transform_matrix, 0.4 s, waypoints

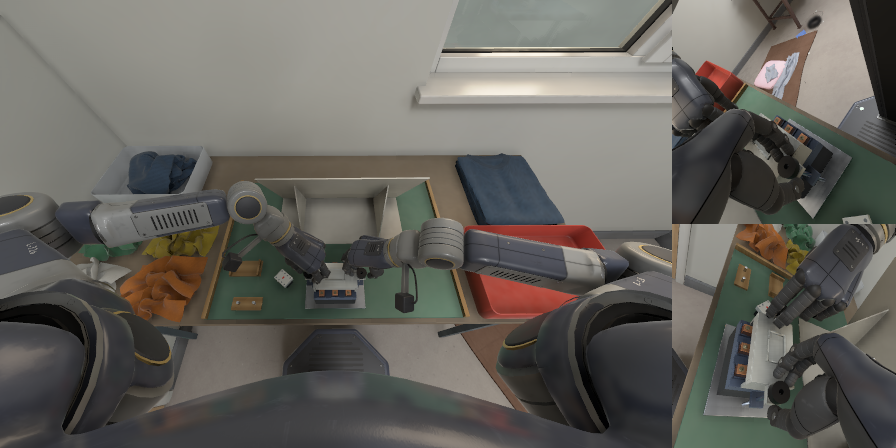R 293 -63 936, 0 -2 -100, 37 93 -2, 29, tips 13 24 124, 25 68 125, 6 67 124, -10 40 59, -22 40 53. L 291 69 937, 0 1 -100, 43 90 1, 28, tips 18 -25 124, 24 -69 126, 6 -68 125, -10 -40 59, -22 -40 53. Base. Head 0 58. Camera 101 0 1472, 53 0 -85, 0 -100 0
right matrix: -0.930 0.367 -0.003 0.293 0.367 0.930 -0.017 -0.063 -0.003 -0.017 -1.000 0.936; gripper: 0.029; thumb: 0.013 0.024 0.124; index: 0.025 0.068 0.125; middle: 0.006 0.067 0.124; ring: -0.010 0.040 0.059; little: -0.022 0.040 0.053
left matrix: -0.905 0.426 0.004 0.291 0.426 0.905 0.008 0.069 0.000 0.009 -1.000 0.937; gripper: 0.028; thumb: 0.018 -0.025 0.124; index: 0.024 -0.069 0.126; middle: 0.006 -0.068 0.125; ring: -0.010 -0.040 0.059; little: -0.022 -0.040 0.053
base: 0.000 0.000 0.000
head: -0.002 1.014

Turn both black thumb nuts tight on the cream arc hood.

right matrix: -0.954 -0.300 -0.003 0.295 -0.300 0.954 -0.004 -0.063 0.004 -0.003 -1.000 0.937; gripper: 0.030; thumb: 0.015 0.024 0.124; index: 0.025 0.069 0.125; middle: 0.006 0.068 0.125; ring: -0.010 0.041 0.064; little: -0.021 0.039 0.058
left matrix: -0.973 -0.231 0.001 0.290 -0.231 0.973 0.007 0.069 -0.003 0.006 -1.000 0.937; gripper: 0.030; thumb: 0.016 -0.024 0.124; middle: 0.006 -0.069 0.125; ring: -0.010 -0.040 0.064; little: -0.022 -0.040 0.057
